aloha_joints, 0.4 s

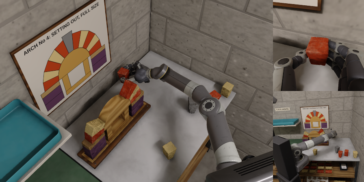R joints 26 85 60 43 -9 35 7, 985 81 115, 65 61 -45, 68 -74 -1, 47, tips 0 -36 175, 30 34 178, 0 34 178, -30 34 178. Torso joints 734. Base. Camera -118 476 1376, 59 -25 -77, -40 -92 -1
[0.448, 1.483, 1.048, 0.759, -0.157, 0.609, 0.115, 0.31, 0.000, -0.036, 0.175, 0.030, 0.034, 0.178, 0.000, 0.034, 0.178, -0.030, 0.034, 0.178, 0.734, 0.000, 0.000, 0.000]

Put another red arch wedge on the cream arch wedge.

[0.437, 1.465, 1.027, 0.746, -0.167, 0.637, 0.124, 0.21, 0.000, -0.015, 0.169, 0.030, 0.022, 0.176, 0.000, 0.022, 0.176, -0.030, 0.022, 0.176, 0.734, 0.000, 0.000, 0.000]
